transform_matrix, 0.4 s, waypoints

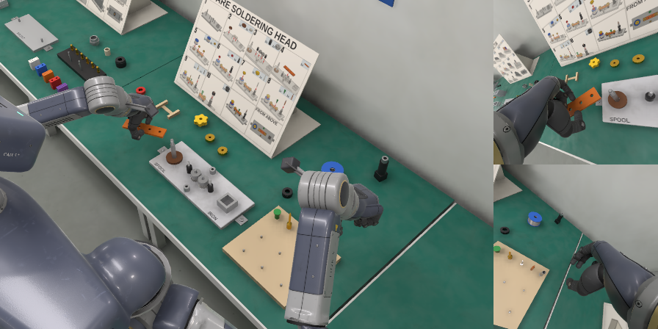R 478 -395 192, 0 0 -100, 97 -26 0, 30, tips 15 24 124, 24 69 125, 6 69 125, -10 40 66, -22 39 59. L 543 194 85, 0 0 -100, -97 -24 0, 13, tips 18 -27 107, 17 -65 108, 6 -45 63, -10 -42 56, -22 -42 51. Base. Camera -175 -587 1097, 56 37 -74, 54 -84 0
right matrix: 0.259 0.966 -0.003 0.478 0.966 -0.259 0.002 -0.395 0.001 -0.003 -1.000 0.192; gripper: 0.030; thumb: 0.015 0.024 0.124; index: 0.024 0.069 0.125; middle: 0.006 0.069 0.125; ring: -0.010 0.040 0.066; little: -0.022 0.039 0.059
left matrix: 0.239 -0.971 0.001 0.543 -0.971 -0.239 0.004 0.194 -0.003 -0.001 -1.000 0.085; gripper: 0.013; thumb: 0.018 -0.027 0.107; index: 0.017 -0.065 0.108; middle: 0.006 -0.045 0.063; ring: -0.010 -0.042 0.056; little: -0.022 -0.042 0.051
base: 0.000 0.000 0.000

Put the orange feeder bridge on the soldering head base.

right matrix: 0.259 0.966 -0.003 0.478 0.966 -0.259 0.002 -0.395 0.001 -0.004 -1.000 0.192; thumb: 0.014 0.024 0.124; index: 0.024 0.070 0.125; middle: 0.006 0.070 0.125
left matrix: -0.118 -0.993 -0.001 0.533 -0.993 0.118 0.000 0.063 0.000 0.001 -1.000 0.139; gripper: 0.000; thumb: 0.018 -0.032 0.104; index: 0.019 -0.059 0.105; middle: 0.006 -0.044 0.063; little: -0.021 -0.041 0.051
